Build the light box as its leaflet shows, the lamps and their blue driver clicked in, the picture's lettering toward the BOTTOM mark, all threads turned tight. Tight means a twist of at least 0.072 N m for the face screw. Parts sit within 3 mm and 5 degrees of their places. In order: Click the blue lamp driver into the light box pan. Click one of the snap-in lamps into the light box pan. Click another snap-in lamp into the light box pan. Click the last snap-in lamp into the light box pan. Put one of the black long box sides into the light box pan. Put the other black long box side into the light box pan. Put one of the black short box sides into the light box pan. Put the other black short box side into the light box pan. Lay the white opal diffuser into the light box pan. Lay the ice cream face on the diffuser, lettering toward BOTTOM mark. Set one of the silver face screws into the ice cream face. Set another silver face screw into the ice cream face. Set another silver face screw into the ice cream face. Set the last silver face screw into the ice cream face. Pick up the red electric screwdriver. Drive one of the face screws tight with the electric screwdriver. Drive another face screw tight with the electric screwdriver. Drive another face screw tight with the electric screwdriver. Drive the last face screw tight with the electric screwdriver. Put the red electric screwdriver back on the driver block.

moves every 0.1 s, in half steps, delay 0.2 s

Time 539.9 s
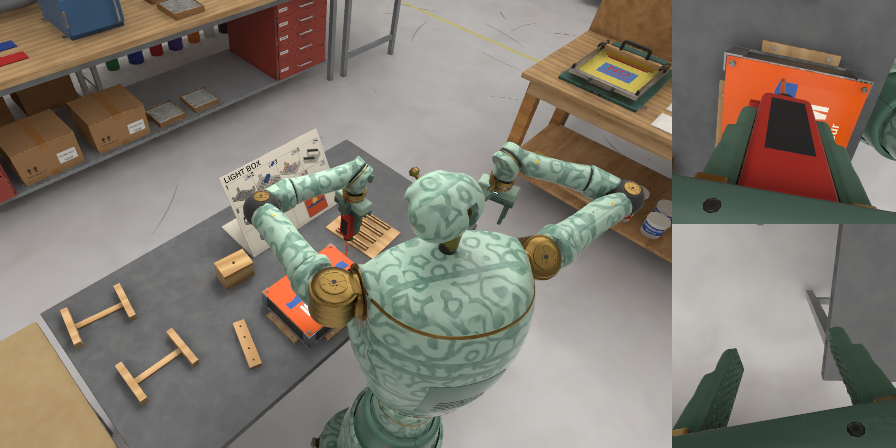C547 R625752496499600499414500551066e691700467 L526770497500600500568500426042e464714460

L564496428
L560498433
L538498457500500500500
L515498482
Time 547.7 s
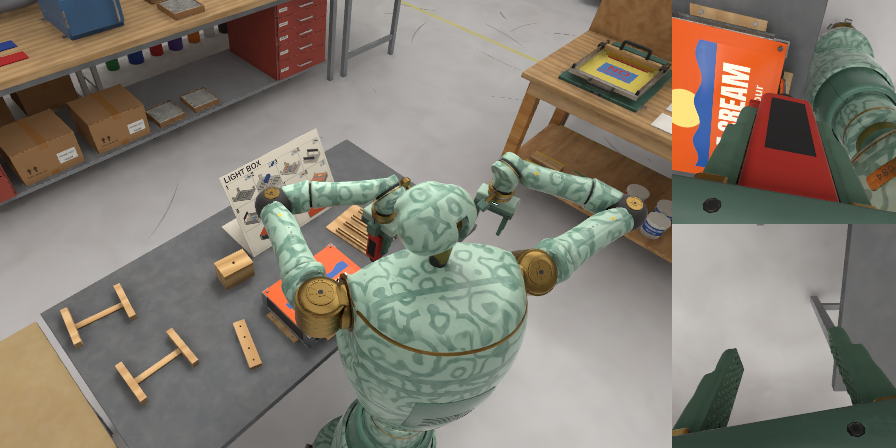C547 R621752484499600500416500555066e685700451 L541760470500600500568500427042e470711460

B468542475
B467544474
B468544474
B469544475
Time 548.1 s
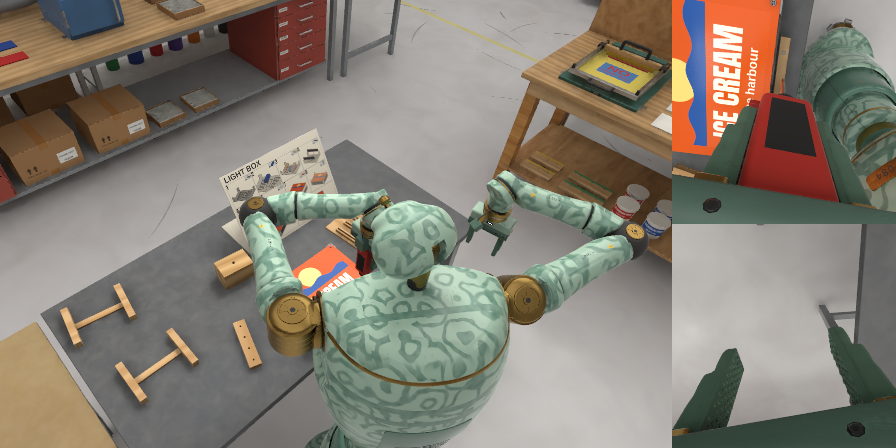C547 R613752464499600500420500561066e675700427 L533760455500600500563500422042e461711450

B470542476
B471539477
B474535479
B477531482
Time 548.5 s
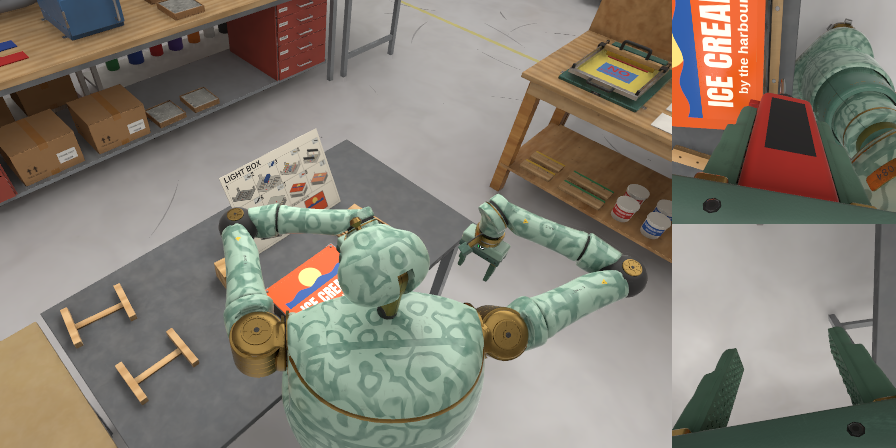C547 R603752443499600500425500566066e663700402 L523760441500600500557500418042e451711441

B481526485
B485520488
B489514492
B494507496
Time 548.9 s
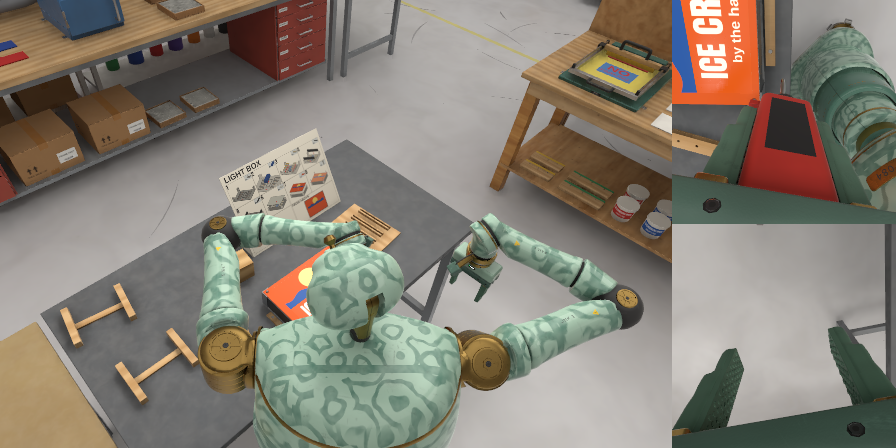C547 R595752428499600500429500570066e652700384 L514760430500600500553500415042e443711435

hold
hold
hold
hold
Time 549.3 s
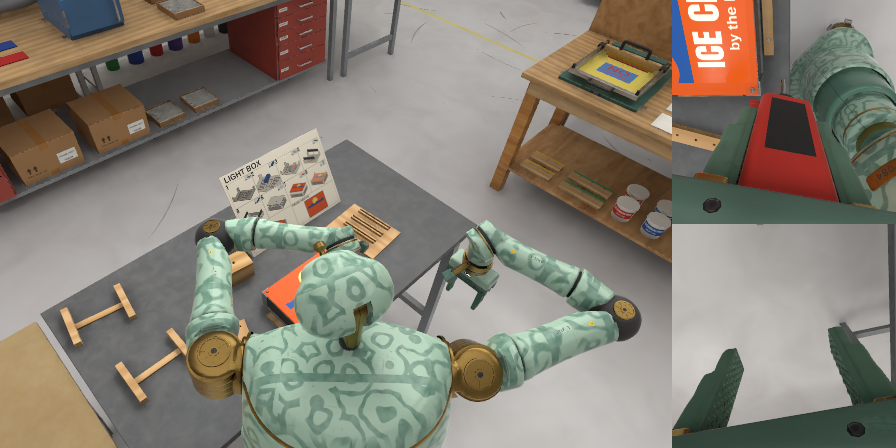C547 R593752424499600500430500571066e649700378 L512760427500600500551500414042e441711433

hold
L467516503
L436534509
L417542511
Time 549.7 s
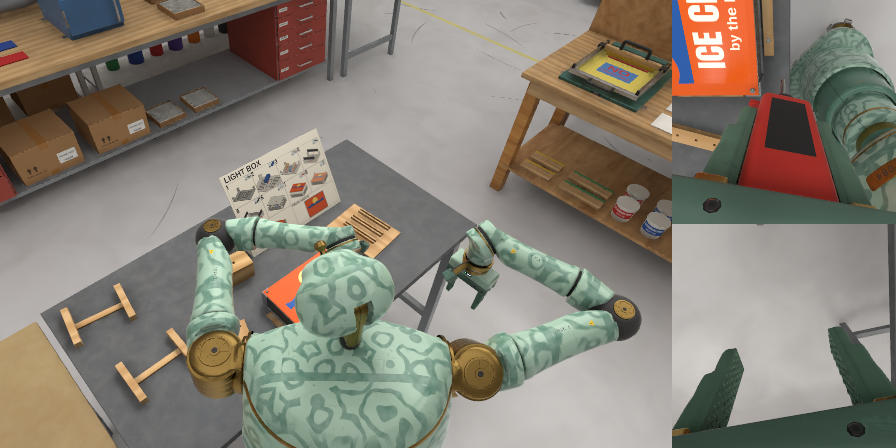C547 R593752424499600500430500571066e649700379 L512760427500600500551500414042e441711433

L423540509
L453524505
hold
hold
